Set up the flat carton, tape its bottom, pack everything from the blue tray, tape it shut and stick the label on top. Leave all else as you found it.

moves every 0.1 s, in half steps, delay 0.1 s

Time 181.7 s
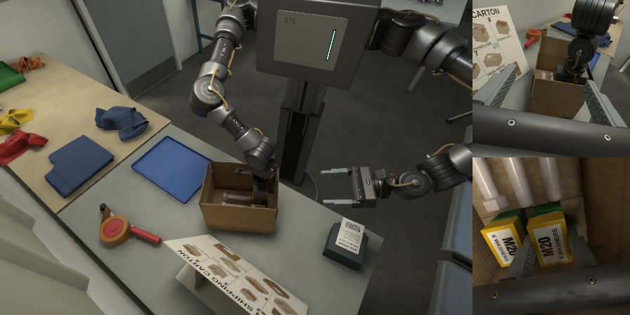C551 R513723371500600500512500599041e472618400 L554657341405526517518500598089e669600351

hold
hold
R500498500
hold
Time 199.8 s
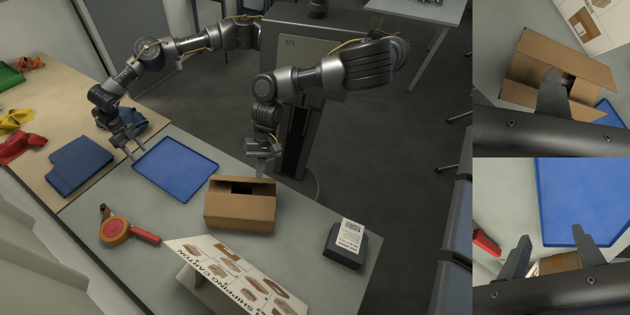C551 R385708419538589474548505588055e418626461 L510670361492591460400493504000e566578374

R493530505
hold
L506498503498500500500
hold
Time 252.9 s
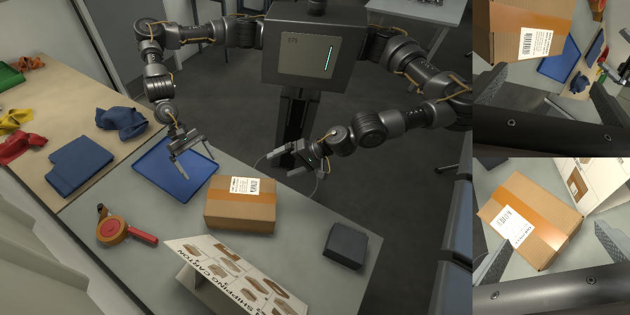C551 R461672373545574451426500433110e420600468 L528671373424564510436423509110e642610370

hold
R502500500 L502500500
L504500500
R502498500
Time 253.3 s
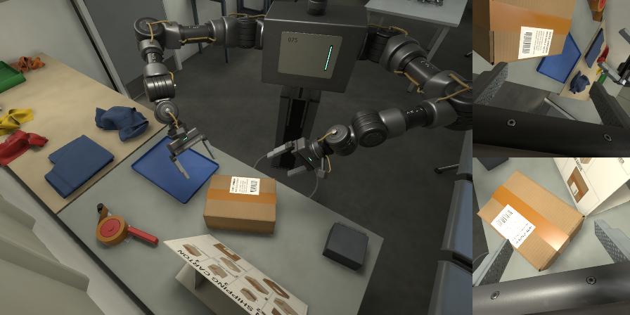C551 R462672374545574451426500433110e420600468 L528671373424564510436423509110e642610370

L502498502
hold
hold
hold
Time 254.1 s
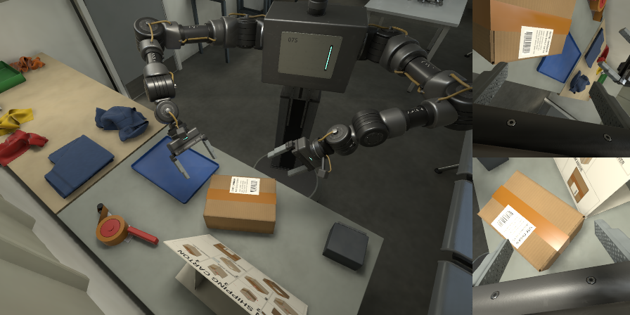C551 R462671374545574451426500433110e420600468 L529671373424564510437423509110e642610370

hold
hold
hold
hold
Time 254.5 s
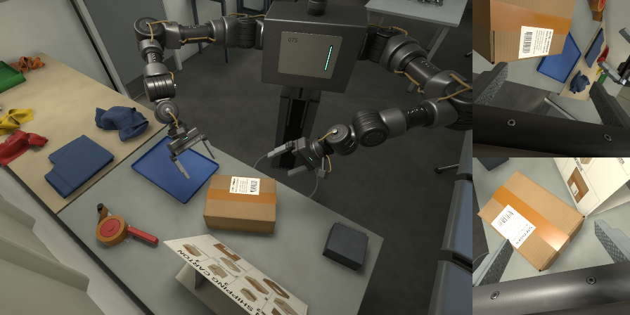C551 R462671374545574451426500433110e420600468 L529671373424564510437423509110e642610370

done
